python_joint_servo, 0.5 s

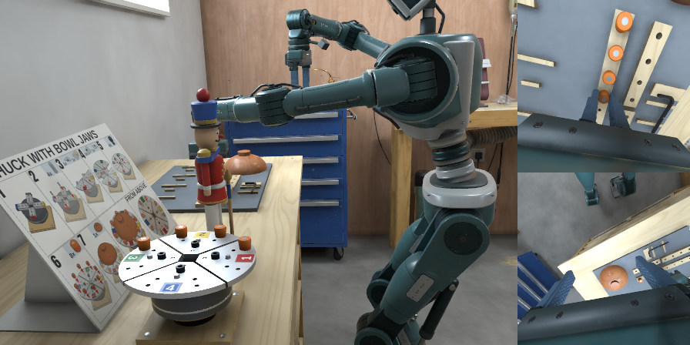R joints 116 34 -90 104 -66 98 -108, 402 -108 283, 0 0 -100, 0 100 0, 110. L joints 82 13 -88 44 84 -85 137, 617 136 40, 0 0 -100, -97 -26 0, 19. Torso joints 408. Base. Camera 2 1263 403, 37 -89 -26, -93 -36 -6
right.servo_j([2.022, 0.585, -1.578, 1.808, -1.144, 1.713, -1.886])
right.gripper.move(0.110)
left.servo_j([1.423, 0.219, -1.528, 0.771, 1.469, -1.476, 2.386])
left.gripper.move(0.019)
torso.move(0.408)
base.move(0.000, 0.000, 0.000)

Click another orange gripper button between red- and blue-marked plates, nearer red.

right.servo_j([2.025, 0.583, -1.577, 1.805, -1.142, 1.716, -1.886])
left.servo_j([1.502, 0.333, -1.549, 0.972, 1.523, -1.532, 2.446])
left.gripper.move(0.000)
torso.move(0.406)
